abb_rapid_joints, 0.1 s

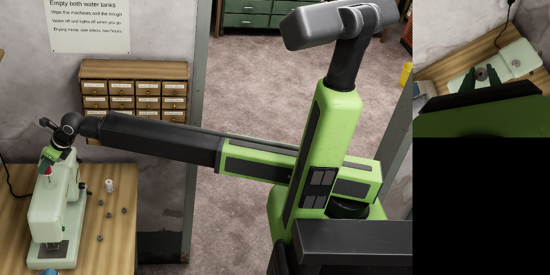R joints -76 340 0 -59 0, 286 963 354, 12 50 -86, 97 -24 0, 31. Torso joints 934. Camera -859 529 1470, 76 -8 -64, -4 -100 8
MoveAbsJ [-76.2,340.2,0.1,-59.2,-0.1], vmax, fine, tool0;
g_MoveTo 30.9;
Set_torso [933.9];

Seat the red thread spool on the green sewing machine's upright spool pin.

MoveAbsJ [-76.1,341.7,0.1,-59.1,-0.3], vmax, fine, tool0;
g_MoveTo 0.1;
